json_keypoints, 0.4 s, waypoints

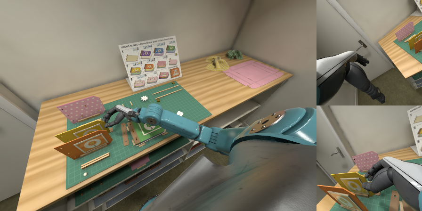R 506 -35 103, 15 89 -42, 99 -15 3, 14, tips 15 33 124, 21 61 126, 4 61 125. L 361 417 363, 0 0 -100, -100 0 0, 96, tips 15 12 123, 21 -106 124, 4 -106 125. Base. Head -37 47. Camera 140 -48 521, 54 -41 -73, -60 -80 0
{"right": {"points": [488.0, -142.5, 154.2, 489.0, -32.6, 103.0, 522.3, -37.7, 103.9], "thumb": [14.9, 32.5, 124.3], "index": [21.0, 61.2, 125.5], "middle": [4.1, 61.4, 125.5]}, "left": {"points": [360.8, 417.2, 482.6, 302.7, 417.1, 362.7, 418.7, 417.1, 362.6], "thumb": [15.1, 12.0, 123.1], "index": [21.2, -105.7, 124.2], "middle": [4.1, -106.2, 125.3]}, "base": [0.0, 0.0, 0.000], "head": [-0.644, 0.821]}

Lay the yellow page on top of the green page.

{"right": {"points": [489.8, -129.8, 148.3, 490.5, -20.0, 97.0, 524.3, -25.1, 97.9], "thumb": [14.7, 32.7, 124.3], "index": [21.1, 61.4, 125.6], "middle": [4.1, 61.5, 125.6]}, "left": {"points": [360.8, 417.0, 482.8, 302.7, 416.9, 362.8, 418.7, 416.9, 362.7]}, "base": [0.1, 0.1, 0.000]}
